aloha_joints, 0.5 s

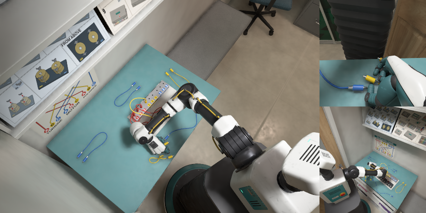R joints -25 61 98 99 -93 -76, 125 -398 -3, -52 2 -85, 4 100 0, 13, tips 18 27 106, 17 67 108, 7 44 74, -10 40 66, -21 39 60. Torso joints 446. Base. Camera 390 -174 1272, -26 -31 -91, -84 55 5
[-0.441, 1.056, 1.718, 1.729, -1.615, -1.329, 0.14, 0.018, 0.027, 0.106, 0.017, 0.067, 0.108, 0.007, 0.044, 0.074, -0.010, 0.040, 0.066, -0.021, 0.039, 0.060, 0.446, 0.000, 0.000, 0.000]

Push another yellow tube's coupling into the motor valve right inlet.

[-0.439, 1.050, 1.715, 1.722, -1.620, -1.327, 0.15, 0.017, 0.027, 0.107, 0.018, 0.068, 0.108, 0.007, 0.044, 0.074, -0.010, 0.040, 0.065, -0.021, 0.039, 0.059, 0.446, 0.000, 0.000, 0.000]
